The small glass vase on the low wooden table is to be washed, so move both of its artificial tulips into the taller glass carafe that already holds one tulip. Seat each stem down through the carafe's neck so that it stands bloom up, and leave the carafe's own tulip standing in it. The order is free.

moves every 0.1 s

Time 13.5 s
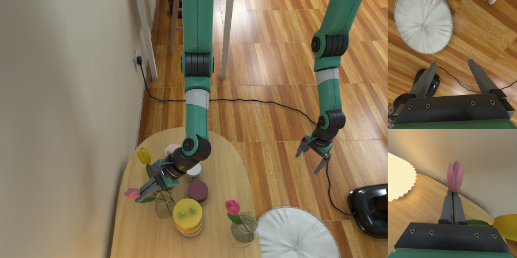C554 R454690325429564471454490588003e502626398 L606733375498600491442506581080e602630424

R490465491
R489457489500498501500
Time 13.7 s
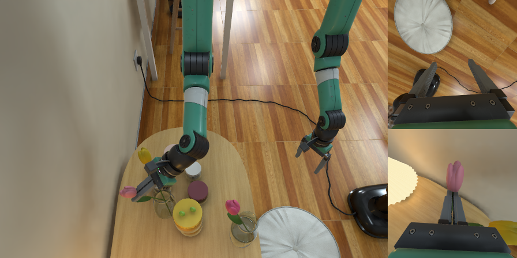C554 R453684324429564470454490588003e501626399 L606733375498600491442506581080e602630424

R490449485499495501509
R492444482499491502490
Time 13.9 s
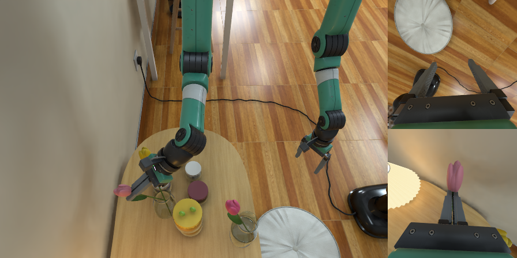C554 R451675321430564468452490587003e501627400 L606733375498600491442506581080e602630424

R496439478498486502500
R500437476498482503509
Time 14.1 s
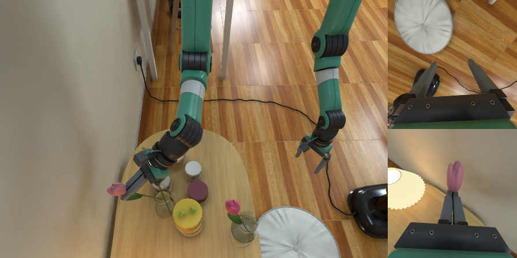C554 R450665318432563462445490583003e500627400 L606733375498600491442506581080e602630424

R507440476497479504490
R514446478497477504500
